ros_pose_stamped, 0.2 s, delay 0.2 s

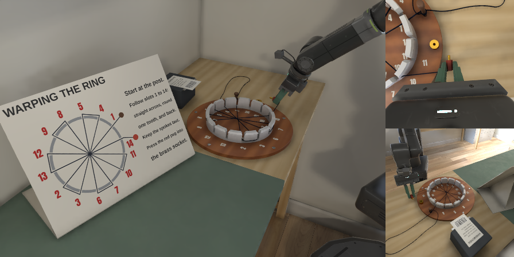R 549 89 35, 42 9 -90, 45 -89 11, 15. Camera -130 921 598, 68 -47 -56, -56 -83 1
pose: {position: {x: 0.5490, y: 0.0892, z: 0.0348}, orientation: {x: 0.947, y: 0.237, z: 0.219, w: 0.005}}
gripper: {position: 0.0147}

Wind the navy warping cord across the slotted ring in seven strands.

pose: {position: {x: 0.5937, y: 0.0959, z: 0.0371}, orientation: {x: 0.899, y: 0.372, z: 0.232, w: -0.015}}
gripper: {position: 0.0000}
